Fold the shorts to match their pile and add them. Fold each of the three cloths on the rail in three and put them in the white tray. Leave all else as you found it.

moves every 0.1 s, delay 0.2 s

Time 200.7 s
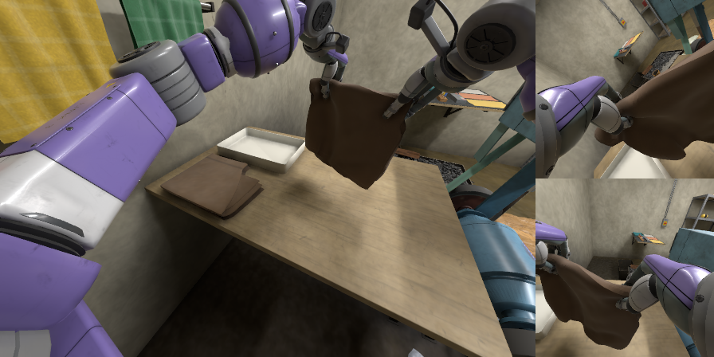C537 R569529351480585549571478567003t514533625i522552626m504551626r487549623e596525251 L543529389503595531426523437003t518460623i521441626m503443625r487448622e463513323 E531537

B511498573
B511497576
Li499520492 B511497574
B510497567
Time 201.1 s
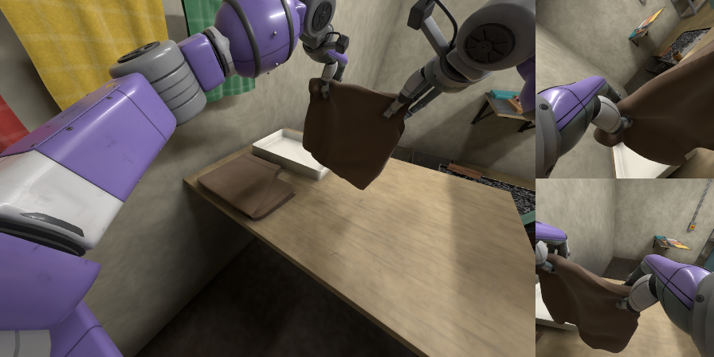C537 R569529351480585548571479567003t515533625i522552626m504551626r487549623e596525251 L543529389503595531426523437003t518460623i521441626m503443625r487448622e463513323 E531537

Lm502511495 B509497561
Li500520492 B507498549
Lr501502500 B506499538
B504499523
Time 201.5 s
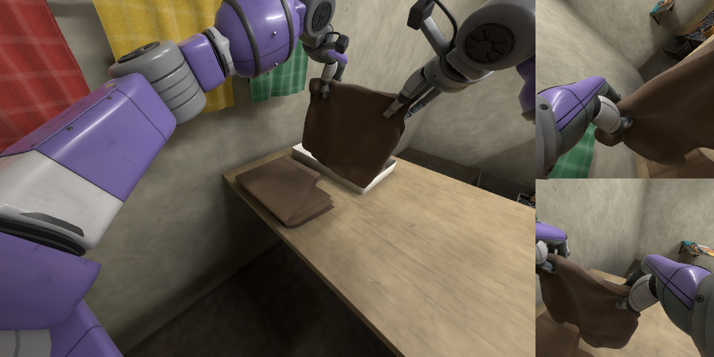C537 R569529351480585548571479567003t515533625i522552626m504551626r487549623e596525251 L543530389503595531426523437003t517460623i520442626m503443626r487448622e463513322 E531537

B502499510
L501499499501500500500
hold
hold
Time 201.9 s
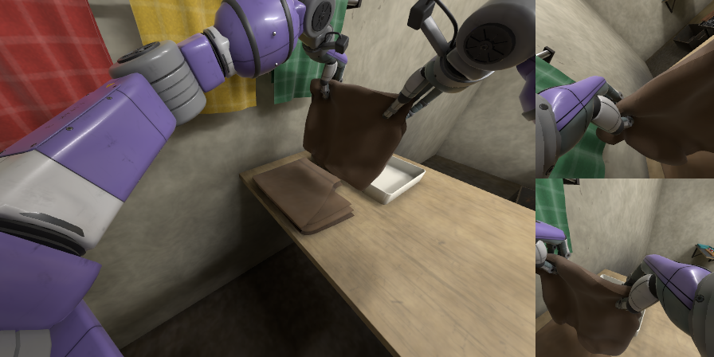C537 R569529351481585548572479567003t515533625i522552626m504551626r487549623e596525251 L543530389503595531426523437003t519460623i525443626m505443626r487448623e463513322 E532537

L499500500
hold
hold
hold
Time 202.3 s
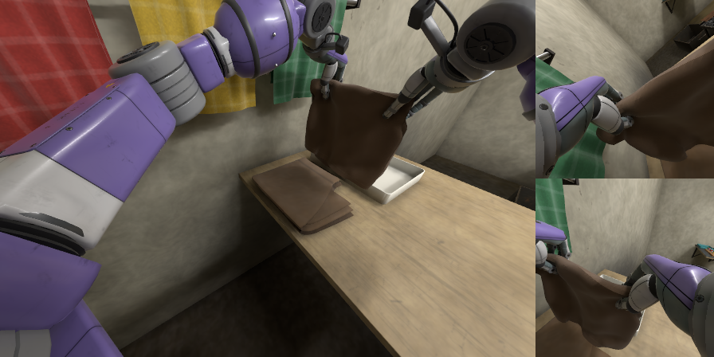C537 R569529351481585548571478567003t515533625i522552626m504551626r487549623e596525251 L543529389503595532426524437003t519460623i525443626m505443626r488448623e463513323 E531537

E499500
E483498
E456495
E426492
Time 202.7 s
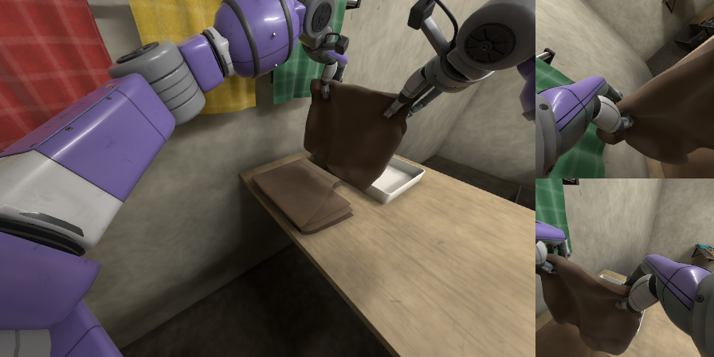C537 R569529351481585548571479567003t515533625i522552626m504551626r487549623e596525251 L543530389503595532426524437003t519460623i525443626m505443626r488448623e463513323 E531537

E410490
E415491
E441494
hold
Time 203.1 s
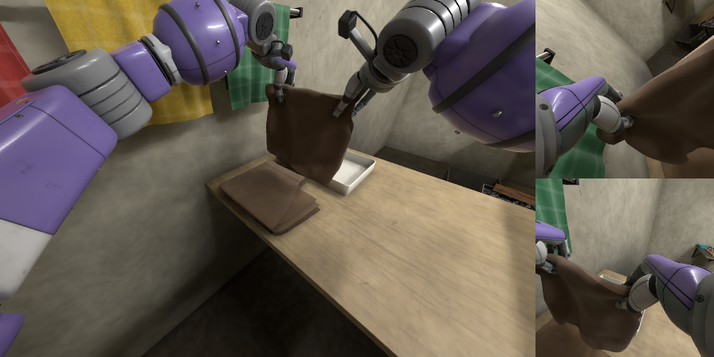C535 R538530363469585542553479582003t515533625i522552626m504551626r487549623e588526273 L503530394496595532444524421003t519460623i525443626m505443626r488448623e441514310 E517536

hold
hold
hold
hold
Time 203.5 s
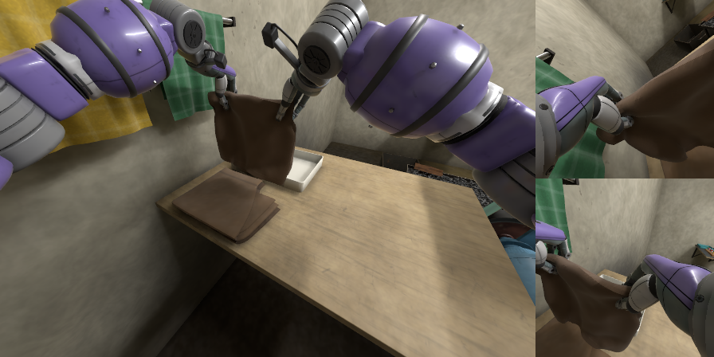C534 R510530367462585535536479591003t515533625i522552626m504551626r487549623e577526289 L470531391489595530461524411003t519460623i525443626m505443626r488448623e426514296 E506534

hold
hold
hold
hold
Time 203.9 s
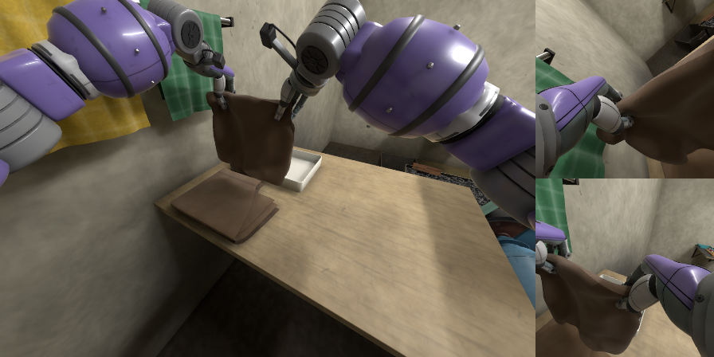C534 R509530367461585535535479591003t515533625i522552626m504551626r487549623e577526289 L469531391489595530461524411003t519460623i525443626m505443626r488448623e426514296 E506534

hold
hold
hold
hold
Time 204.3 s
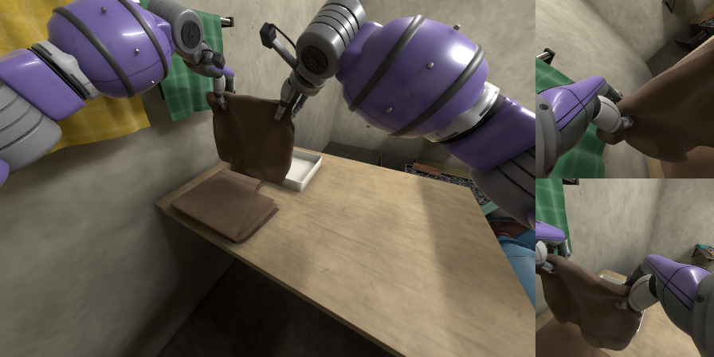C534 R509530367461585535535479591003t515533625i522552626m504551626r487549623e577526289 L469531391489595530461524411003t519460623i525443626m505443626r488448623e426514296 E506534

hold
hold
hold
hold
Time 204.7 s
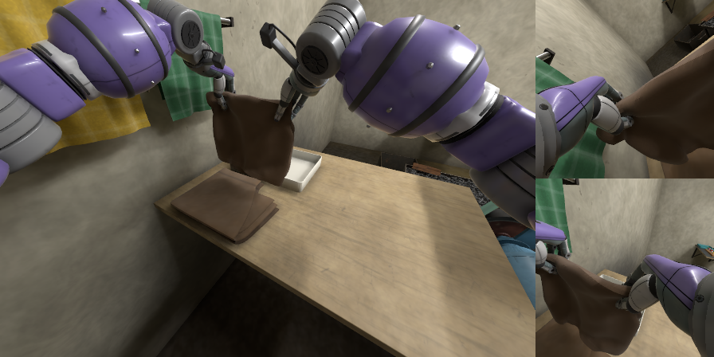C534 R509530367461585535535479591003t515533625i522552626m504551626r487549623e577526289 L469531391489595530461524411003t519460623i525443626m505443626r488448623e426514296 E506534

hold
hold
hold
hold
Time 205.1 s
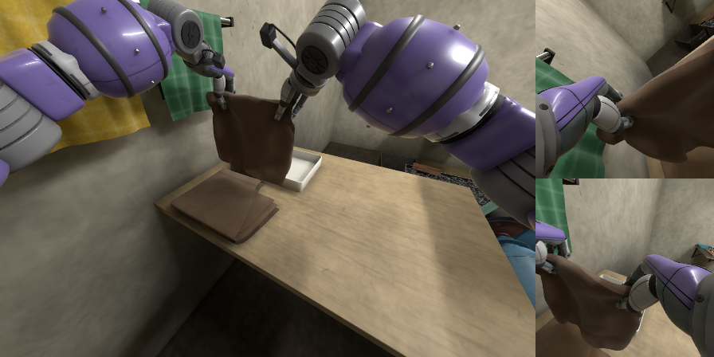C534 R509530367461585535535479591003t515533625i522552626m504551626r487549623e577526289 L469531391489595530461524411003t519460623i525443626m505443626r488448623e426514296 E506534

hold
hold
hold
hold
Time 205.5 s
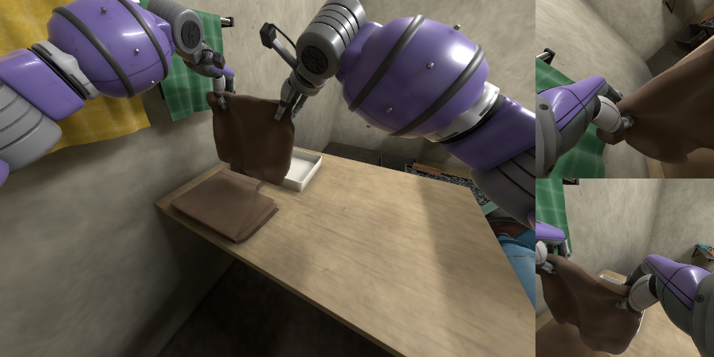C534 R509530367461585535535479591003t515533625i522552626m504551626r487549623e577526289 L469531391489595530461524411003t519460623i525443626m505443626r488448623e426514296 E506534

hold
hold
Le501505502
Le502510503
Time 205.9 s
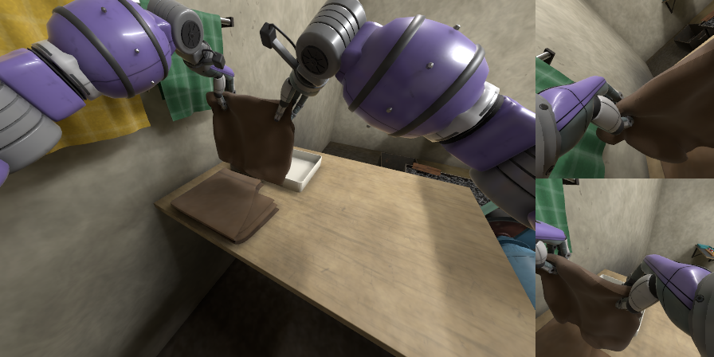C534 R509530367461585535535479591003t515533625i522552626m504551626r487549623e577526289 L469531391489595530461524411003t519460623i525443626m505443626r488448623e426514296 E506534

R500500500 Le504516505
Le506519506
Re500501500 Le507518506
Re499501500 Le508517506
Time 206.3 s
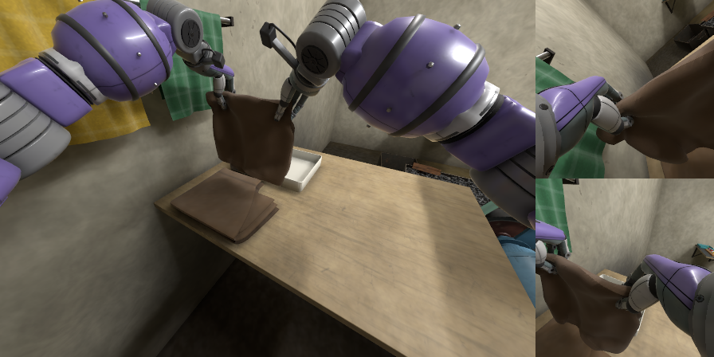C534 R509530367461585535535479591003t515533625i522552626m504551626r487549623e577526289 L469530391489595530461524411003t519460623i525443626m505443626r488448623e427518297 E506534

Le510517505
Le511516505
Le513517505
Le512513504
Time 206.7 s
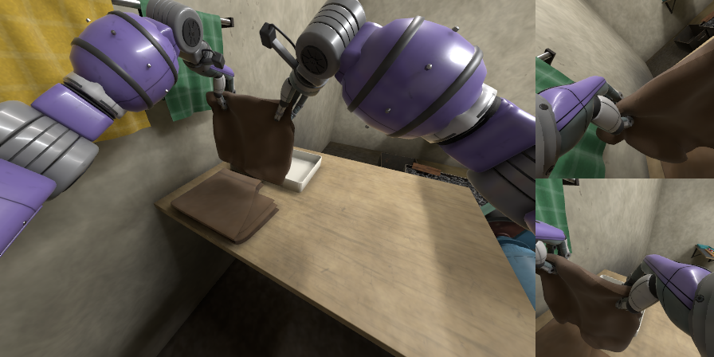C534 R509530368462585535535478591003t515533625i522552626m504551626r487549623e576527289 L469530391490595530461524411003t519460623i525443626m505443626r488448623e430526299 E506534

hold
hold
hold
L500500500
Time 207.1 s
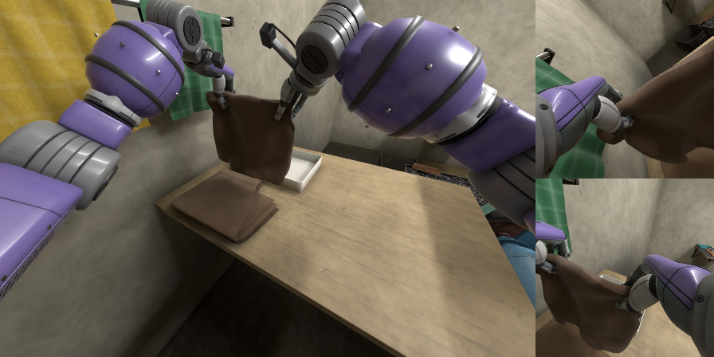C534 R509530367462585535535479591003t515533625i522552626m504551626r487549623e576527289 L469530391490595530461524411003t519460623i525443626m505443626r488448623e434531301 E506534

hold
hold
hold
hold
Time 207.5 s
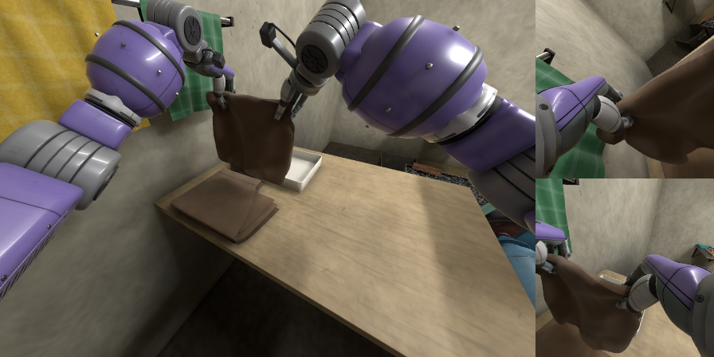C534 R509530367461585535535478591003t515533625i522552626m504551626r487549623e576527289 L469530391489595530461524411003t519460623i525443626m505443626r488448623e434531301 E506534

R499501502 L499501502
R498503505 L497503505
R496506508 L496506508
R495508511501501499500e492499503 L495507511501500499500
R494509512 L494508512
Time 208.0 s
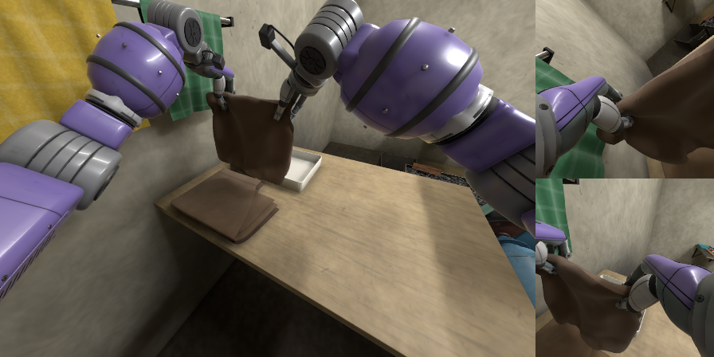C534 R509531368461585535535478591003t515533625i522552626m504551626r487549623e576527290 L469531392489595530461524411003t519460623i525443626m505443626r488448623e435531301 E506534

R494508512 L494508512501500500500
R494509512 L495508513
R494509513501500499500 L495509513501500500500
R494509513 L495509513
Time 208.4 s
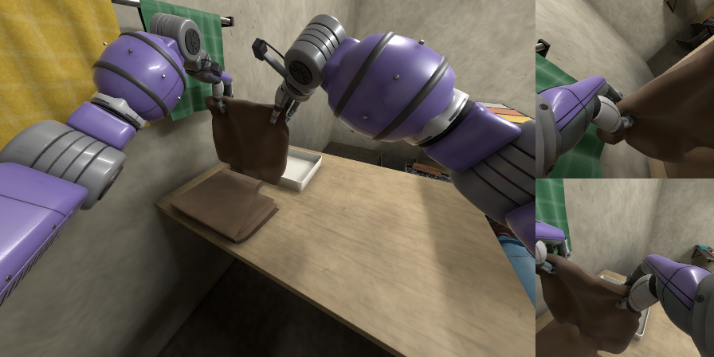C534 R506534373462585536536477591003t515533625i522552626m504551626r487549623e572528291 L466535397490595531461525411003t519460623i525443626m505443626r488448623e436531301 E506534

R494508513501501499500 L494508512501500499500
R494508512 L495507512
R494508511 L495507511502500500500
R496507509 L496506509
